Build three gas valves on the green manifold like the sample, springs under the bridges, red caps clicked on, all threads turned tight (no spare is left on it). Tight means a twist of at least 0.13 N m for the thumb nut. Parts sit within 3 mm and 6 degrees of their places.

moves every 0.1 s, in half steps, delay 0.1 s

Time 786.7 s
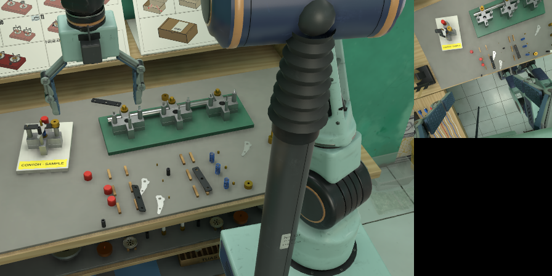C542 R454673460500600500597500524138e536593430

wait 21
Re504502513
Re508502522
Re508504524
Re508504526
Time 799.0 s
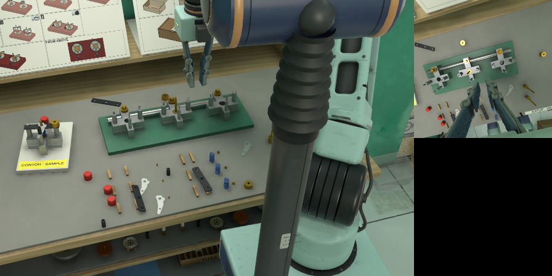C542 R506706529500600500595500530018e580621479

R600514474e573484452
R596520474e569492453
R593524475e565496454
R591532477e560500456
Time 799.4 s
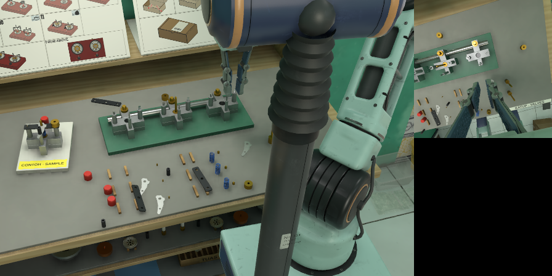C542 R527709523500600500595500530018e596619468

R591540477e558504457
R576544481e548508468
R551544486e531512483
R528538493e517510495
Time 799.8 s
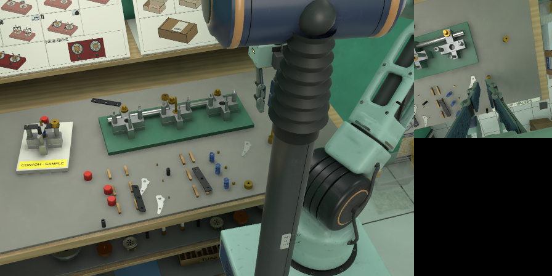C542 R544717518499600500595500530018e605620461

R509520497e504504501
Re500500502
hold
R500500500
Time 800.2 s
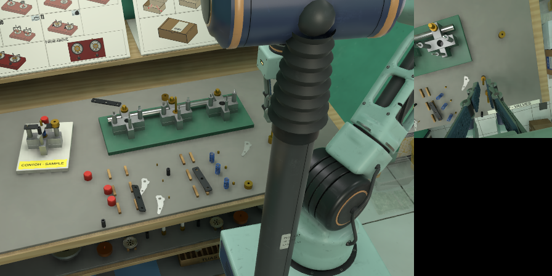C542 R547722517500600500595500530018e607621461

hold
hold
R500522500
R500542500
R500538502
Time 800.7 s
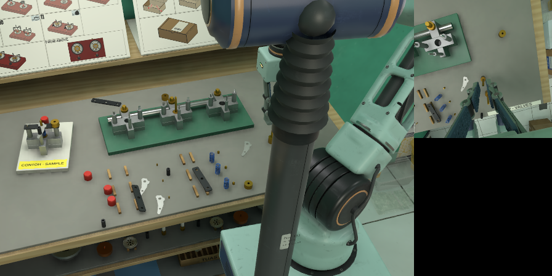C542 R548727517500600499595500530018e606623463

R500522500
R500510500
R500502500502500500500
hold
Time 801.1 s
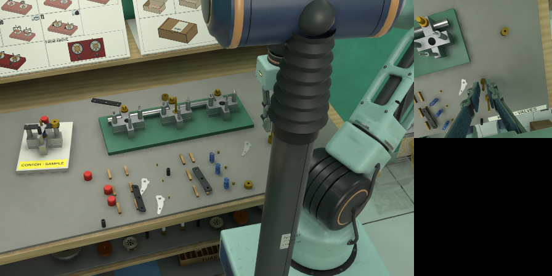C542 R547730518500600500595500530018e606624464

R500498500500500500482
hold
hold
hold
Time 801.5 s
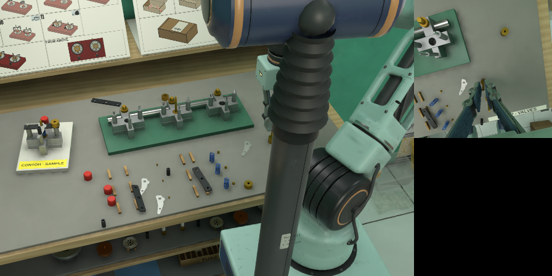C542 R547730517500600500595500530005e606623464

hold
hold
R500496500
R495478503e501498496
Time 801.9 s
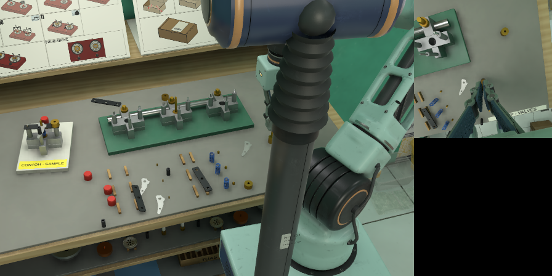C542 R547729517500600500595500530004e606623464

R488454510e495492495
R469436527e478488508
R450424542e461488524
R439426550e451494536
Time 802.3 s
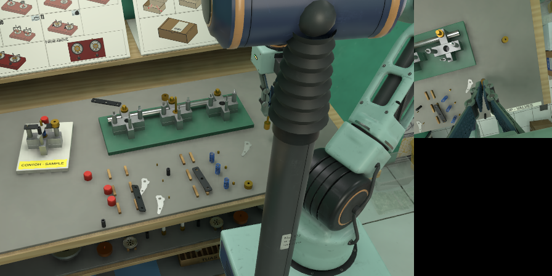C542 R541716523500600500595500530004e602621465

R434432554e444498541
R427442561e437506550
R426462563e434516554
R429500561e435528558
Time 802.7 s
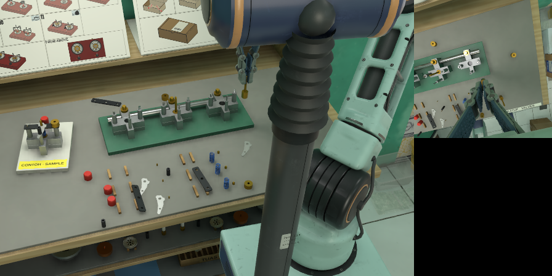C542 R528704534500600499595500530004e592622473

R439540550e448538554
R464558530e474534536
R488560510e495526519
R500542500
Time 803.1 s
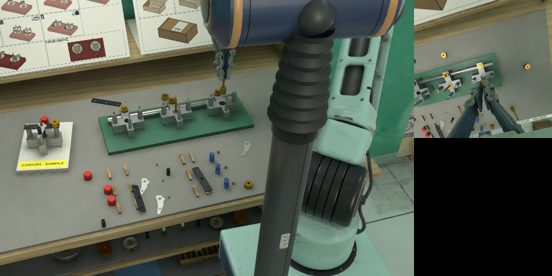C542 R517714543501600499595500530004e581630485

R502522500
R502510500
hold
hold
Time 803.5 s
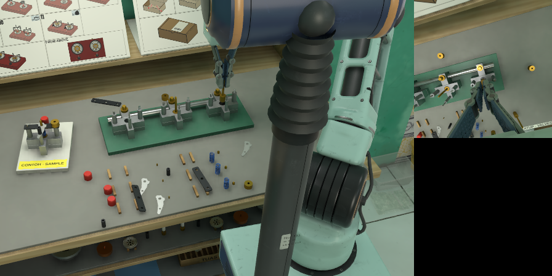C542 R517717543500600500595500530004e581631486

R500500500
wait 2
R500504498
R500510498
R500510500
R500510502
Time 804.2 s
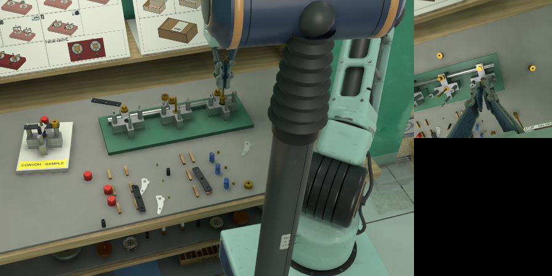C542 R517719543500600500595500530004e581632486

R500516502
R500522500
R498520500
R500514500
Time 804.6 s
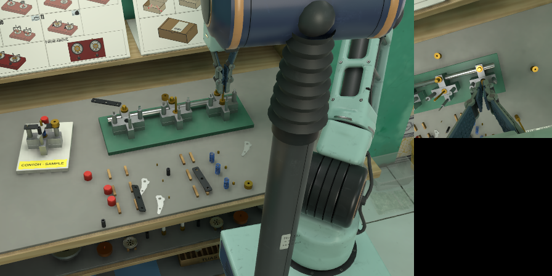C542 R517723543500600500595500530004e581633487

R500508500
hold
hold
R500502500500500500510
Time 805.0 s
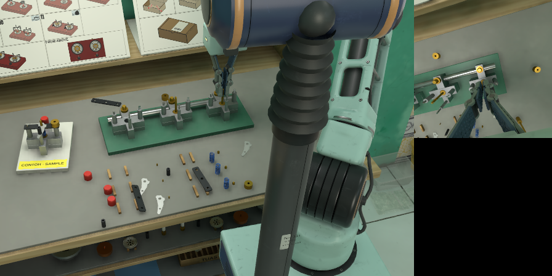C542 R517724543500600500595500530004e581633487

R500502500500500500508
hold
hold
R500486500
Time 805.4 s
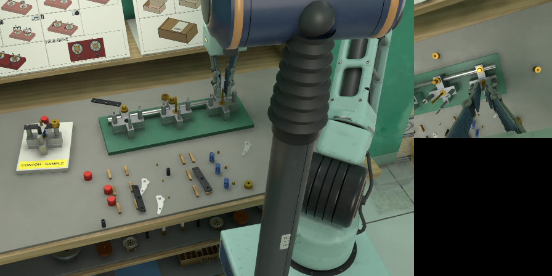C542 R517724543500600500595500530014e581633487

R500464500e503490492
R507438493500500500504e509478483
R519420481e518462469
R535428461e532454453
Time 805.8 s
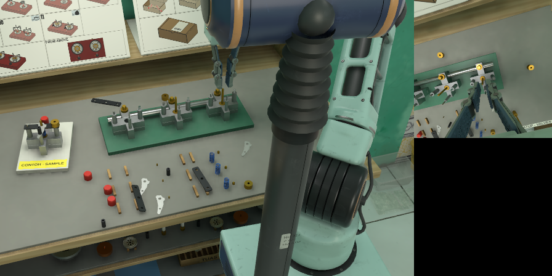C542 R518714542500600500595500530018e582631485

R553454440e549454439
R565482428e560460431
R568504424e561468429
R568522424e558476431
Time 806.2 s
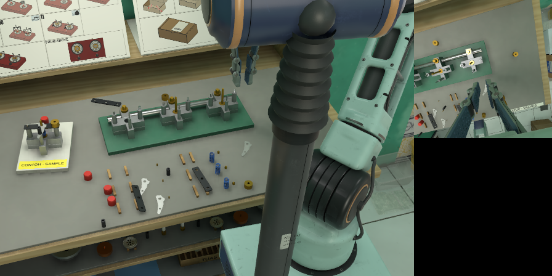C542 R530706529500600501595500530018e592621472

R568532424e556484434
R563538428e551490438
R563546430e547496441
R553548442e539500452
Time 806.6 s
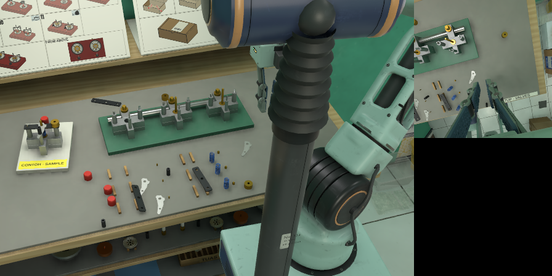C542 R546715510500600500595500530018e607616454

R537544460e527504472
R520532477e514504488
R508518491e506504499
R500508498
